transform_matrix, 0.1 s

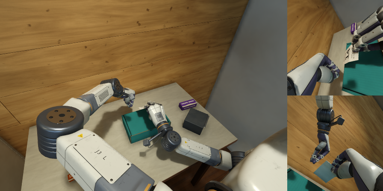R 575 47 181, 88 -7 -47, 47 2 88, 0, tips 15 42 124, 21 54 125, 4 52 125, -12 47 121, -27 49 110. L 662 114 153, 0 0 -100, -53 85 0, 0, tips 14 -41 124, 21 -51 126, 4 -50 125, -12 -51 122, -27 -53 109. Base. Camera 100 296 743, 68 -32 -66, -43 -90 0
right matrix: 0.051 0.473 0.880 0.575 0.998 0.018 -0.067 0.047 -0.047 0.881 -0.471 0.181; gripper: 0.000; thumb: 0.015 0.042 0.124; index: 0.021 0.054 0.125; middle: 0.004 0.052 0.125; ring: -0.012 0.047 0.121; little: -0.027 0.049 0.110
left matrix: -0.848 -0.530 0.004 0.662 -0.530 0.848 0.000 0.114 -0.003 -0.002 -1.000 0.153; gripper: 0.000; thumb: 0.014 -0.041 0.124; index: 0.021 -0.051 0.126; middle: 0.004 -0.050 0.125; ring: -0.012 -0.051 0.122; little: -0.027 -0.053 0.109
base: 0.000 0.000 0.000

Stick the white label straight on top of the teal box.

right matrix: 0.051 0.473 0.880 0.572 0.998 0.018 -0.067 0.048 -0.047 0.881 -0.471 0.172; thumb: 0.016 0.051 0.121; index: 0.020 0.047 0.123; middle: 0.005 0.047 0.123; little: -0.027 0.049 0.109
left thumb: 0.015 -0.045 0.123; index: 0.020 -0.048 0.125; middle: 0.004 -0.049 0.124
